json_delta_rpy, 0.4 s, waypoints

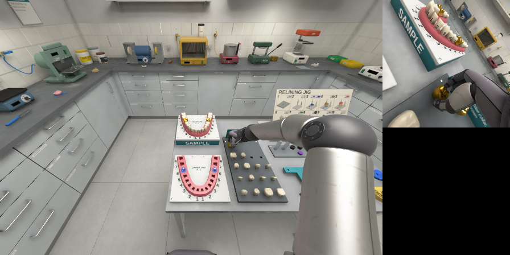R 605 -213 20, 0 0 -100, 96 28 0, 16, tips 13 18 105, 13 57 105, 5 37 60, -8 34 54. Base. Camera 135 0 565, 74 1 -67, 2 -100 0

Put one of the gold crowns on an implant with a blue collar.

{"arm": {"position": {"x": -2.2, "y": 4.5, "z": 30.6}, "rotation": {"roll": 0.1, "pitch": 0.0, "yaw": 3.0}, "grip": 0.01, "thumb": {"thumb_x": 1.0, "thumb_y": 14.2, "thumb_z": -3.0}, "index": {"index_x": 2.0, "index_y": -14.1, "index_z": -3.0}, "middle": {"middle_x": 0.1, "middle_y": 0.0, "middle_z": -4.3}, "ring": {"ring_x": 0.0, "ring_y": 0.0, "ring_z": -2.8}}}
